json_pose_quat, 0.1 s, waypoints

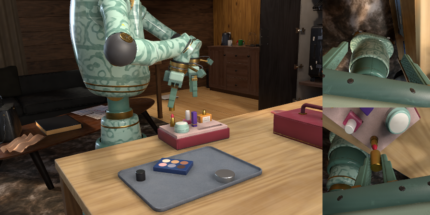R 230 -286 136, -25 3 -97, -14 -99 1, 21. L 347 24 113, 0 0 -100, 0 -100 0, 110. Base. Camera 185 -1395 394, 1 97 -24, 100 -2 -5
{"right": {"position": [0.230, -0.286, 0.136], "rotation": [0.005, -0.990, 0.068, 0.126], "gripper": 0.021}, "left": {"position": [0.347, 0.024, 0.113], "rotation": [0.001, -1.000, 0.000, 0.000], "gripper": 0.110}, "base": [0.000, 0.000, 0.000]}

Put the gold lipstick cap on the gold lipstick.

{"right": {"position": [0.231, -0.286, 0.135], "rotation": [0.006, -0.990, 0.063, 0.123], "gripper": 0.000}, "left": {"position": [0.347, 0.023, 0.115]}}
